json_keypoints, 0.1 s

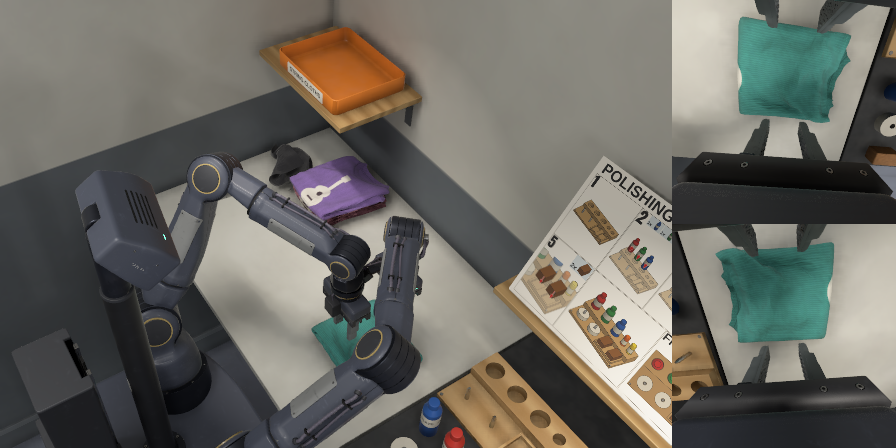R 532 -23 124, 0 2 -100, 0 100 2, 41. L 405 -19 123, 0 0 -100, 0 -100 0, 41. Base. Camera -163 -773 1404, 40 57 -72, 83 -55 3
{"right": {"points": [532.2, -25.3, 244.1, 532.2, -53.6, 123.5, 532.2, 7.5, 124.6]}, "left": {"points": [404.2, -18.7, 243.3, 404.8, -49.2, 123.3, 404.8, 11.4, 123.2]}, "base": [0.0, 0.0, 0.000]}

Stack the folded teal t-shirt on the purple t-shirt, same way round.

{"right": {"points": [532.2, 5.3, 238.3, 532.1, -29.4, 119.5, 532.1, 31.7, 117.4]}, "left": {"points": [406.0, 9.3, 237.6, 405.5, -26.3, 119.0, 405.5, 34.2, 116.3]}}
